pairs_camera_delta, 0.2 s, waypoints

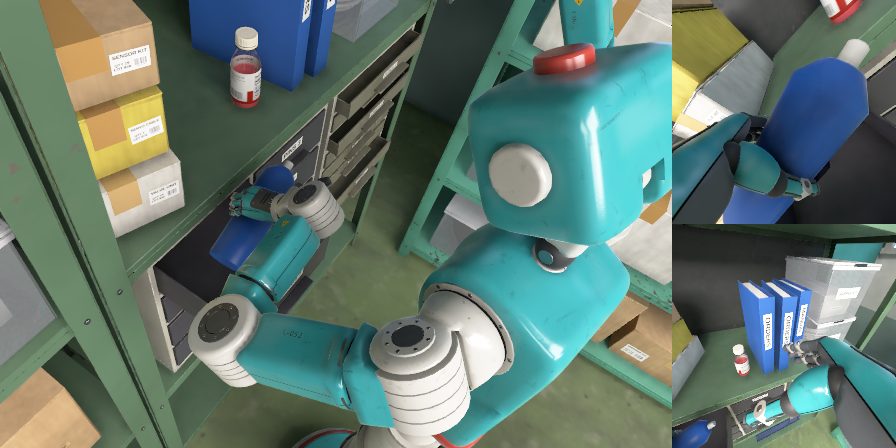R 136 -312 664, -83 43 36, -18 -81 55, 63, tips 10 -8 81, 14 69 82, 3 70 83, -8 70 80, -19 69 68. L -124 -19 824, -25 35 90, 84 54 3, 52, tips 9 2 82, 13 -60 83, 1 -61 83, -9 -60 81, -19 -62 71. Camera 1782, 16 -58 -80

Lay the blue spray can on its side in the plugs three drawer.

R: position x=+0 y=+0 z=+0 | L: position x=-10 y=+15 z=+9 rotation rx=-9.1 ry=-0.3 rz=+2.8 grip=-15 thumb thumb_x=+2 thumb_y=-54 thumb_z=-17 index index_x=+1 index_y=+30 index_z=-5 middle middle_x=+0 middle_y=+13 middle_z=-2 ring ring_x=+0 ring_y=+10 ring_z=-1 little little_x=+1 little_y=+4 little_z=+1
